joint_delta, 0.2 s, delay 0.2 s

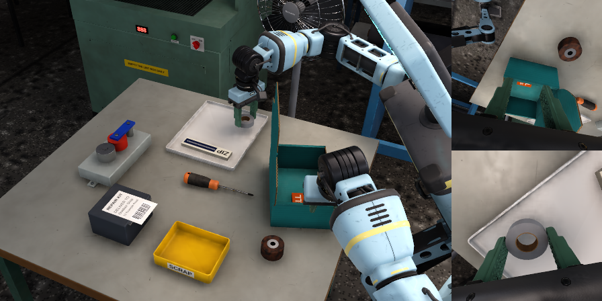R joints 129 61 -93 94 -87 92 -97, 542 -388 52, 0 0 -100, 76 64 0, 55. L joints 131 51 -70 121 117 -86 -19, 408 136 192, -5 -42 -91, 100 -8 -1, 40. Torso joints 300. Base. Camera 649 856 948, -3 -77 -64, -100 3 1

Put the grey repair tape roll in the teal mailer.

R611508527478556622460498 L501500500500500500500500 B500500500
